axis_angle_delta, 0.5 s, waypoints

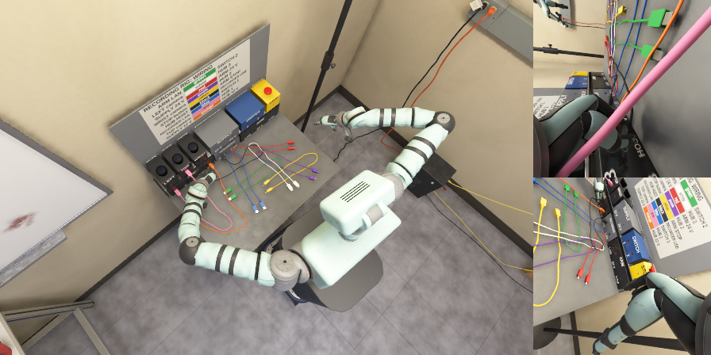R 431 -331 200, 15 -21 -97, 82 57 0, 61, tips 13 -11 103, 13 89 104, 5 37 63. L 608 223 40, 60 2 -80, -8 100 -3, 6, tips 12 -27 104, 13 -52 105, 6 -38 52. Base. Camera 108 336 1304, 24 -25 -94, -61 -79 6

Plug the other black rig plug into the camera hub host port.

right position: 0.0 0.0 0.0; rotation: -0.04 -0.93 0.36 0.2; gripper: 6.1; thumb: 0.0 0.0 0.0; index: 0.0 0.0 0.0; middle: 0.0 0.0 0.0
left position: 0.5 0.2 0.0; rotation: 0.95 -0.32 -0.02 0.2; gripper: 0.0; thumb: 0.0 -0.6 -0.1; index: 0.1 0.8 -0.2; middle: 0.0 0.0 0.0
base: 0.0 0.0 0.0
